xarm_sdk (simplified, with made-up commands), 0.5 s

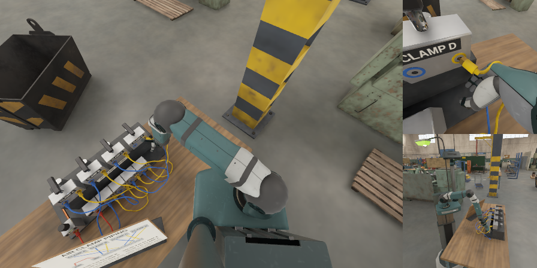R 335 503 918, -35 46 -81, 93 5 -37, 28, tips 15 25 124, 21 68 125, 5 67 125. Base. Head 3 63. Camera -26 170 1814, 47 3 -88, 5 -100 0
arm.set_servo_cartesian([334.7, 503.4, 917.5, -155.3, -26.5, 81.4])
arm.set_gripper_position(245)
arm.move_thumb(15.1, 25.3, 124.3)
arm.move_index(20.6, 68.5, 125.4)
arm.move_middle(4.5, 67.3, 125.4)
base.move(0.0, 0.0, 0.0)
head.move(2.9, 63.1)

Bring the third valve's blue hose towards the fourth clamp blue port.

arm.set_servo_cartesian([318.9, 512.3, 927.7, -153.3, -26.6, 81.6])
arm.set_gripper_position(247)
arm.move_thumb(15.2, 25.4, 124.4)
arm.move_middle(4.6, 67.8, 125.4)
base.move(-0.6, 0.0, 0.1)
head.move(2.9, 63.0)
